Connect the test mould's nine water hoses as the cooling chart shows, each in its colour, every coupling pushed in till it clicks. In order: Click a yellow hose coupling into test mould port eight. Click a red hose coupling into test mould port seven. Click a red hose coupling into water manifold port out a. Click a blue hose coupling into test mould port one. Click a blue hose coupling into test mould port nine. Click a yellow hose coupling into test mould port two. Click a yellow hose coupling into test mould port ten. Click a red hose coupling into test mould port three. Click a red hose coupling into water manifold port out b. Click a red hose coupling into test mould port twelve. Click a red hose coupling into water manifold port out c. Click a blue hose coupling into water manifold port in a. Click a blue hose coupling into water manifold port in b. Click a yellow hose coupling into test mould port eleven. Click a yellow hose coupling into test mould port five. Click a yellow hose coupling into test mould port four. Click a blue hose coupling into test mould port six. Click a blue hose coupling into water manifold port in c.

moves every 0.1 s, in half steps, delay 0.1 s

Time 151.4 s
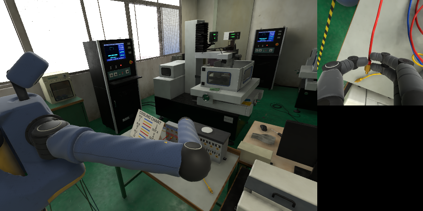C524 R538709447501600500522499598003t500484659i515508660m485512660e523593344

R589494530499432497500t500509495m500492496
R587496529500432496500e510490546
R589496530501432494500t500510495i500493496m500491496
R594496531501432494500
R597498533502436497500t500511494m500490495
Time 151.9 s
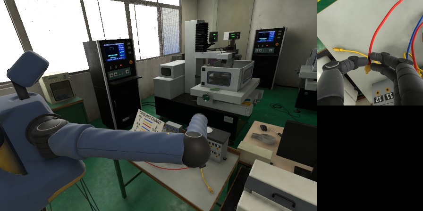C524 R562709455502600502461499592003t500484659i515508660m485512661e526590355

R600500535502440497500i500492495m500489494
R597514540502452497500e508502584
R587528545501466494500t500512493i500491495m500488494
R565540546500482496500
R543546542t500513492m500487494
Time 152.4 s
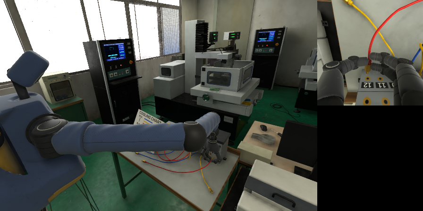C524 R587713466502600504425499567002t500485659i515507660m485512661e528591375

R525536532i500491494m500487493
R515520521t500514491i500490494m500486493
R505508510
Rt500515490m500486492
hold
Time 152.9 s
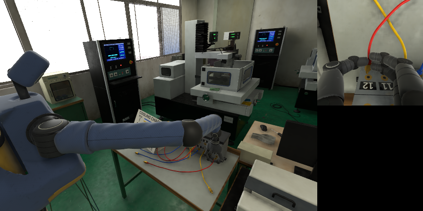C524 R593721473502600504425499566002t500485660i515506660m485512661e528596388

R497496498501500498500t500516490i500490493m500485492
hold
R497496501
hold
hold
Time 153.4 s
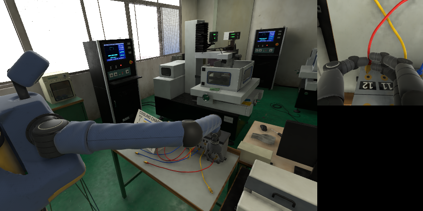C524 R593721473503600504425499566001t500485660i515506660m485512661e528596388

hold
hold
R497496498
hold
R497494498
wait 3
R497496501498496499500
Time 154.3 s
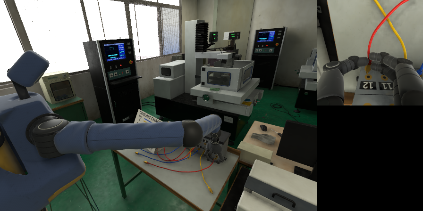C524 R593720472503600504425499566001t500485660i515506660m485512661e528596387

R498494503498488499500
R500494507498484499500
R504494505498486499500
R504496505498492499500
R503496507
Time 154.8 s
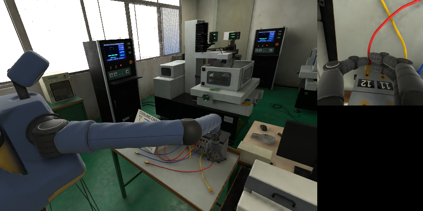C524 R595720473503600503419501558001t500485660i515506660m485512661e528595390

R503496507
R502494504
R501496505
R502496508
R504496509
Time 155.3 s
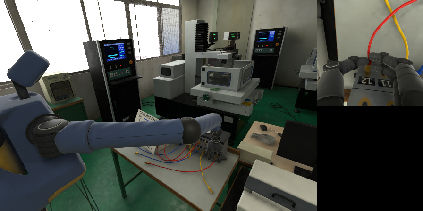C524 R596720475503600503419501558001t500485660i515506660m485512661e528596393

R505494508
R505494510501498498500
R507496511502498497500
R507496511502500497500
R509494512
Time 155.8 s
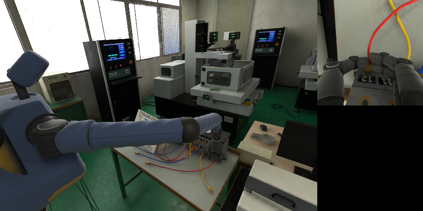C524 R597721477504600504418501557001t500485660i515506659m485512662e527596395

R511494516
R512494519
R510496518
R514494520
R514494520
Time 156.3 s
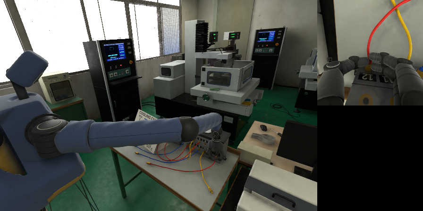C524 R599721478504600504418501558001t500486659i515506659m485513662e527597398

R497496501
hold
hold
R497494505
hold
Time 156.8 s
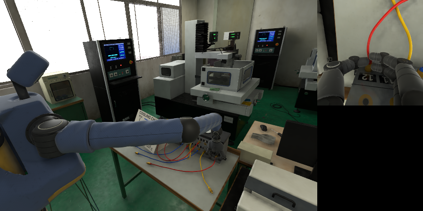C524 R598721478505600504418501558001t500486659i515506659m485513662e527597396

hold
R493492503
R491492499
hold
hold
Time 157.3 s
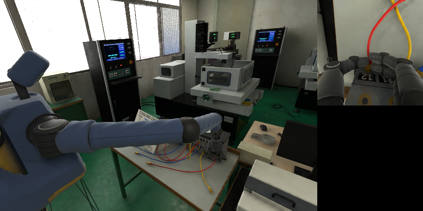C524 R598721478505600504418501558001t500486660i515506659m485512662e527596395

R494494499
hold
hold
R496494500
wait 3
Ri500491494
Rt500507494i500499498m500493495
Rt500496498i500511500m500505497
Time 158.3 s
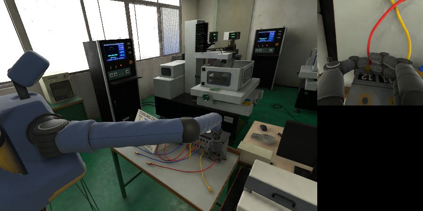C524 R598720478505600504418501558001t500486660i515506659m485512662e527596395

R497496498t500490500i500516500m500511498
Rt500489501i500516500m500512499
Rt500493501i500510501m500508501
Rt500498499i500503500
hold
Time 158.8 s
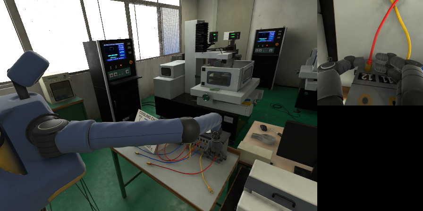C524 R598720478505600504418501558025t500475660i515523660m485523660e527596395

R493496496i500499500m500499500
R485496486
R475490476
R468482467
R464462462
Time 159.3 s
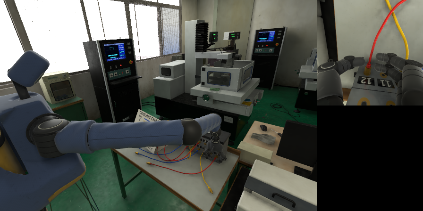C524 R595720474505600504418502558025t500475658i515523660m485523660e528596390

R463436461502496501500
R453420465502490501500
R434424474499480502500
R411444489498470503500e497470458
R398472506498462503500
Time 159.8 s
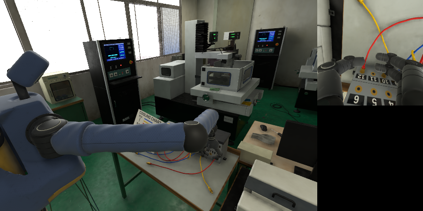C524 R582704466505600506413502549024t500475658i515523660m485523660e528588371

R393494515496458502500
R390506520496454502500
R390508520498450503500
R390508520498446503500e501498505
R390506520498444503500e502498513
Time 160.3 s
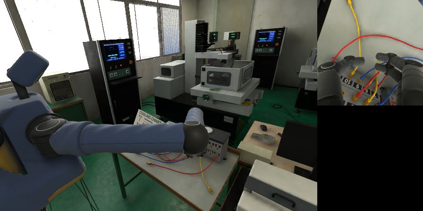C524 R555704470502600505401502510024t500475658i515523660m485523660e527585366

R389504522499444502500e501498517
R389506522497442501500e503500523
R390508520497442501500e502500532
R392508521497442501500e503500534
R392504521499444502500
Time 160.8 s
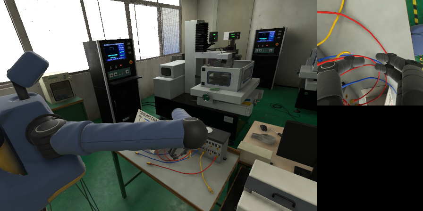C524 R526706475501600503409502459024t500475658i515523660m485523660e528584370

R390508520499444502500
R390506520497446501500
R390506520497450501500e500500558
R392506521498454499500
R392510521500456500500
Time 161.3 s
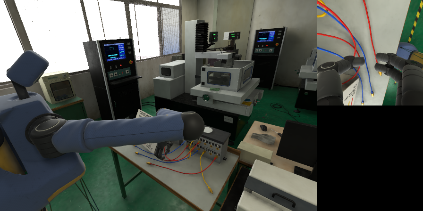C524 R498709480500600501439501421024t500475658i515523660m485523660e528584383

R393518520499460502500
R405532518499468502500
R426550514500478500500e495530555
R450558510500486500500
R473550502
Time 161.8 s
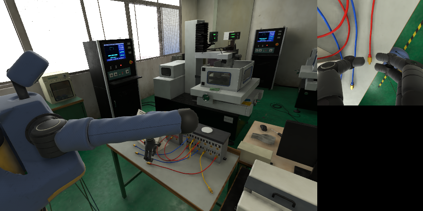C524 R475718485500600500465500406024t500475658i515523660m485523660e527588400

R490532501
hold
hold
R498496499
hold
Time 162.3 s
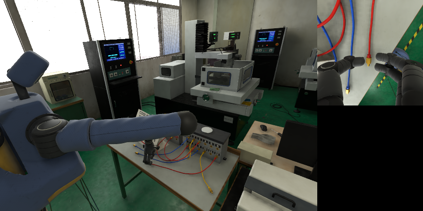C524 R473724485500600500466500406024t500475658i515523660m485523660e526593404

hold
R497498501
hold
R497500501
hold
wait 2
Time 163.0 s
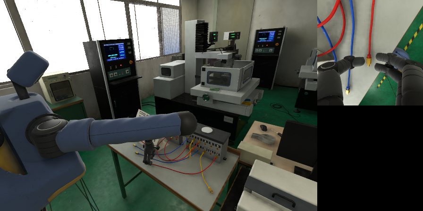C524 R473725485500600500466500406024t500475658i515523660m485523660e526593404

R497508501
R496522502
R496534502
R496538502
R496532500
R497520501
